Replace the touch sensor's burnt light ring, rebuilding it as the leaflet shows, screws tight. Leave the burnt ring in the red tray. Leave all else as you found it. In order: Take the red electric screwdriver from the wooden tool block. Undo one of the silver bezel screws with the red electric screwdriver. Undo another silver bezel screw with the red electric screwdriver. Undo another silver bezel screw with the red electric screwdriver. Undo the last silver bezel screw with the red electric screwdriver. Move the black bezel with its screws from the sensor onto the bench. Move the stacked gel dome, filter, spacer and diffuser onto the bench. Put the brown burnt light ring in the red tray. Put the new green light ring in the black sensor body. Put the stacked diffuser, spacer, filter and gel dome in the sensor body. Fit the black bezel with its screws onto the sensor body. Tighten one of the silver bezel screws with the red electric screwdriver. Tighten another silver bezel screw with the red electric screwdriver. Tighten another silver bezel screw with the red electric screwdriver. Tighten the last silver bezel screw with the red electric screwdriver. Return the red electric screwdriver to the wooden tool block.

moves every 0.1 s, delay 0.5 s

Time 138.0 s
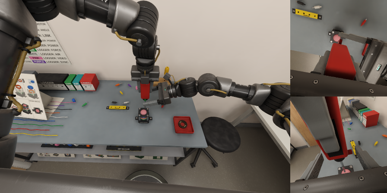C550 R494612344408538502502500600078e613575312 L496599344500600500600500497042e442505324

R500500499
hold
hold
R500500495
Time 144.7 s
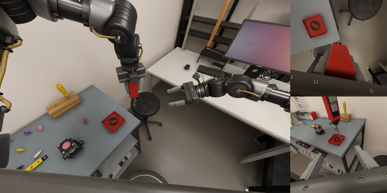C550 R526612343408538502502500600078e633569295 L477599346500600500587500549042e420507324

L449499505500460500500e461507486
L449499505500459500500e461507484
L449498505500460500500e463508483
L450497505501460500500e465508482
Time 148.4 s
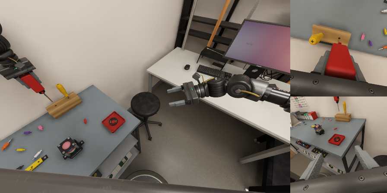C550 R526612343408538502502500600078e633569295 L349604358499600500437500422042e360527299

L500509499
L501503499
L501502500
L501505500
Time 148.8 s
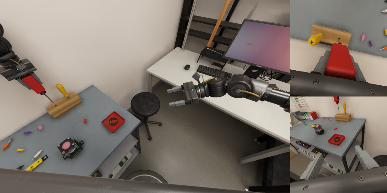C550 R526612343408538502502500600078e633569295 L349608358499600500437500422042e359529298

L500507500
L500507499
L500504499
hold
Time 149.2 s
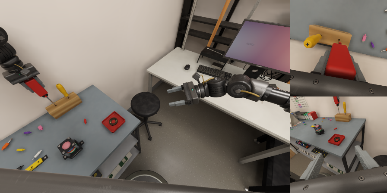C550 R526612343408538502502500600078e633569295 L349612358499600500437500422042e359531298

hold
hold
L501510500
L500521500
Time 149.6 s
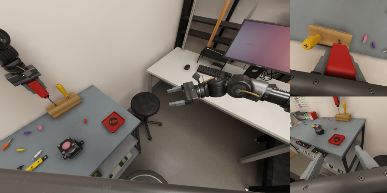C550 R526612343408538502502500600078e633569295 L349615358499600500437500422042e358533298

L500530500
L499540501
L497545502
L496525504
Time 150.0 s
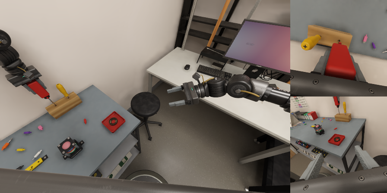C550 R526612343408538502502500600078e633569295 L349615358499600500437500422042e358533299

L499505500
hold
hold
hold
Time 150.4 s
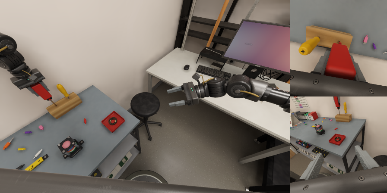C549 R526612344407538502502500600078e632570296 L349624358498600500437499422042e357539301

hold
hold
hold
L501496499
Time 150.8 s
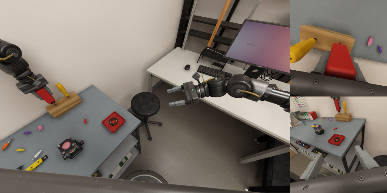C550 R526611344407538502502500600078e633569295 L349628358499600501437500422042e357540300

hold
hold
hold
hold
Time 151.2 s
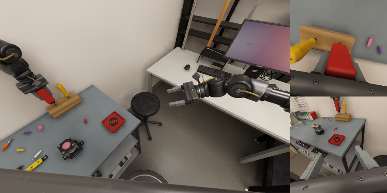C550 R526612343408538502502500600078e634569295 L350628358500600500437500422042e358540299

hold
L501499500500500500520
hold
L500499500
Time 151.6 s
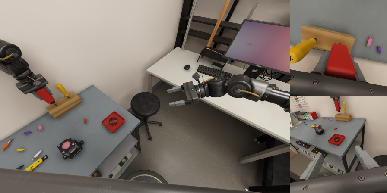C550 R526612343408538502502500600078e633569295 L349628358499600500437500422042e358540300

hold
hold
hold
hold
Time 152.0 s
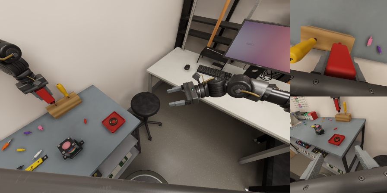C550 R526612343407538502502500600078e633569295 L349628358500600500437500422042e358540300

hold
L500491499
L500482499
L500471500
L501465500
L501461500
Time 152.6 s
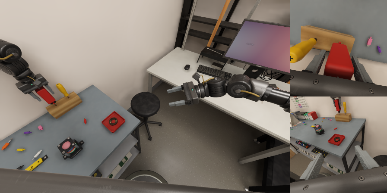C550 R526612343407538502502500600078e633569295 L349628358500600500437500422062e358540300

L500460500
L500459500
L500458500
L500466499500500501500
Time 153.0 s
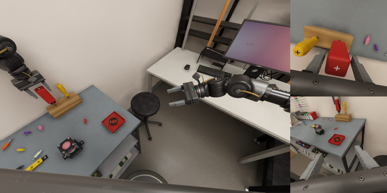C550 R526612343407538502502500600078e633569295 L349618358500600500437500422062e358535299

L500475499
L500487499
L500495500
hold
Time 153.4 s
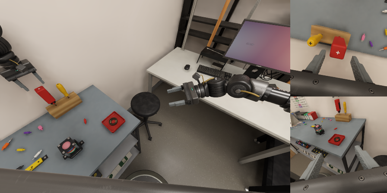C550 R526612343407538502502500600078e633569295 L349602358500600501437500422062e360527298

hold
L500500500
hold
hold
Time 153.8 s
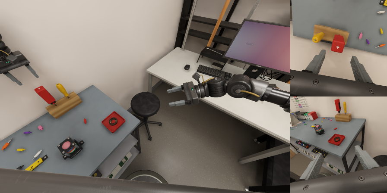C550 R526612344407538502502500600078e633569295 L349595358499600501437500422062e362522298

hold
hold
hold
hold
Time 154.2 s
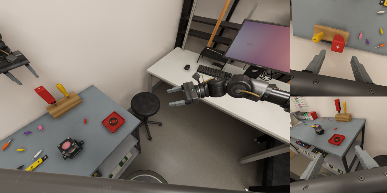C550 R526612343407538502502500600078e633569295 L349595358499600501437500422062e362522298

hold
hold
hold
hold
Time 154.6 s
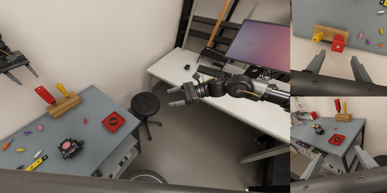C550 R526612343408538502502500600078e633569295 L349595358499600501437500422062e362522298

hold
hold
hold
hold
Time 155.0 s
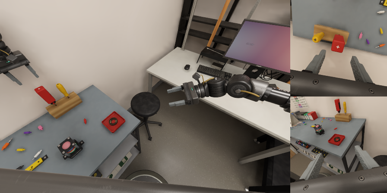C550 R526612343407538502502500600078e633569295 L349595358499600501437500422062e362522298

done
